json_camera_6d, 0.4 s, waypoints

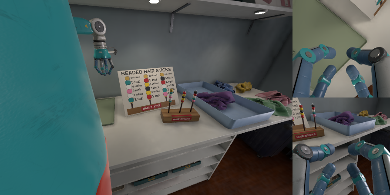R 223 225 136, 43 -42 80, 64 76 5, 30, tips 0 -22 123, 22 0 123, 0 21 123, -22 0 123. L -235 -142 563, 1 88 47, 99 -7 11, 26, tips 0 19 123, 19 0 123, 0 -20 123, -20 0 123. Base. Head 58 28. Camera 409, 0 -88 -47
{"right": {"position": [0.223, 0.225, 0.136], "rotation": [0.630, -0.491, -0.602, 0.643, 0.764, 0.050], "gripper": 0.030, "thumb": [0.000, -0.022, 0.123], "index": [0.022, 0.000, 0.123], "middle": [0.000, 0.021, 0.123], "ring": [-0.022, 0.000, 0.123]}, "left": {"position": [-0.235, -0.142, 0.563], "rotation": [-0.132, -0.467, 0.874, 0.991, -0.067, 0.114], "gripper": 0.026, "thumb": [0.000, 0.019, 0.123], "index": [0.019, 0.000, 0.123], "middle": [0.000, -0.020, 0.123], "ring": [-0.020, 0.000, 0.123]}, "base": [0.000, 0.000, 0.000], "head": [1.014, 0.488]}

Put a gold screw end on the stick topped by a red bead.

{"right": {"position": [0.223, 0.225, 0.136], "rotation": [0.630, -0.491, -0.601, 0.643, 0.764, 0.050], "gripper": 0.029, "thumb": [0.000, -0.022, 0.123], "index": [0.021, 0.000, 0.123], "middle": [0.000, 0.021, 0.123], "ring": [-0.021, 0.000, 0.123]}, "left": {"position": [-0.381, -0.153, 0.632], "rotation": [0.100, -0.472, 0.876, 0.995, 0.044, -0.090], "gripper": 0.026, "thumb": [0.000, 0.020, 0.122], "index": [0.020, 0.000, 0.122], "middle": [0.000, -0.020, 0.123], "ring": [-0.019, 0.000, 0.123]}, "base": [0.000, 0.000, 0.000], "head": [1.013, 0.488]}
